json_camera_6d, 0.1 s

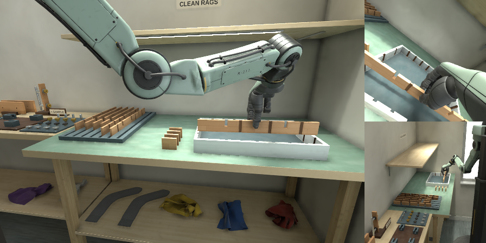R 258 3 665, 2 95 32, 18 -31 93, 2, tips 19 46 149, 31 67 150, 8 67 150, -13 45 71. Base. Camera 295, -2 -96 -28
{"arm": {"position": [0.258, 0.003, 0.665], "rotation": [-0.984, -0.041, 0.175, 0.179, -0.314, 0.932], "gripper": 0.002, "thumb": [0.019, 0.046, 0.149], "index": [0.031, 0.067, 0.150], "middle": [0.008, 0.067, 0.150], "ring": [-0.013, 0.045, 0.071]}, "base": [0.000, 0.000, 0.000]}

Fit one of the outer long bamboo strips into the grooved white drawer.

{"arm": {"position": [0.258, 0.005, 0.665], "rotation": [-0.983, -0.044, 0.180, 0.185, -0.320, 0.929], "gripper": 0.000, "thumb": [0.021, 0.064, 0.142], "index": [0.030, 0.059, 0.147], "middle": [0.007, 0.059, 0.146], "ring": [-0.013, 0.045, 0.071]}, "base": [0.000, 0.000, 0.000]}
